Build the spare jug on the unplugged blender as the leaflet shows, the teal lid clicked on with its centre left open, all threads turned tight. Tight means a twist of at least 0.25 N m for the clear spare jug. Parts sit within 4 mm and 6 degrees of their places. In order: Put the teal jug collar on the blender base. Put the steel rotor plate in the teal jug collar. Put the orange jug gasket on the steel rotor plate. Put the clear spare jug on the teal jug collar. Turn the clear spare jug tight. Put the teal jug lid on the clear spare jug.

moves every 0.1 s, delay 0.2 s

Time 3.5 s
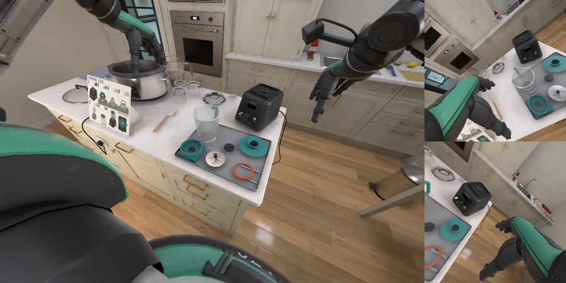C546 R569552332500600499543501590096t515488623i521606624m504606625r487607622l472604602e610535249 L453536364500600500456500410096t515512623i521394624m504394625r487393622l472396602e389535295 E526546

hold
E492499
E471497
E439493
E405489
E378486
E363485
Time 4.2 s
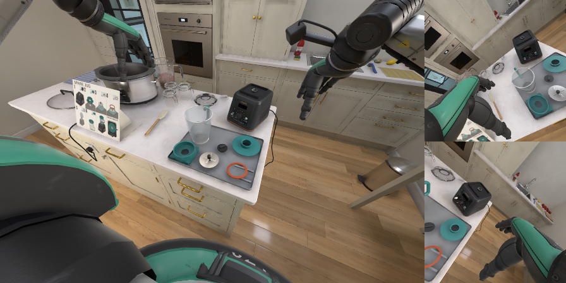C545 R553553341500600499530501595096t515488623i521606624m504606625r487607622l472604602e605535265 L433537356500600500470500405096t515512623i521394624m504394625r487393622l472396602e381535278 E517545

E364485
E379487
E407490
E443494
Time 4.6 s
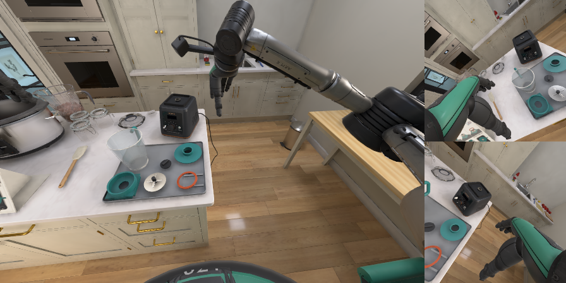C542 R485554352500600499474501597096t515488623i521606624m504606625r487607622l472604602e570537315 L376538300500600500525500403096t515512623i521394624m504394625r487393622l472396602e372537207 E485542

hold
hold
hold
hold
